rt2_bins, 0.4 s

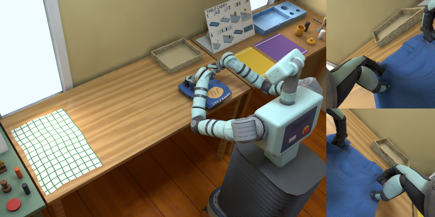R 627 -88 59, -3 12 -99, 100 5 -3, 28, tips 13 19 105, 18 59 105, 3 60 105. L 617 66 59, 0 -14 -99, -98 -20 3, 28, tips 13 -19 104, 17 -60 105, 3 -59 105. Base. Camera -445 1174 1491, 52 -44 -73, -60 -80 6

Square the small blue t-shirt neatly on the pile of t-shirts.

0 123 128 129 126 115 128 208 128 133 128 128 123 128 128 122 127 124 127 129 134 117 129 204 128 122 128 128 132 128 128 134 128 128 128 128
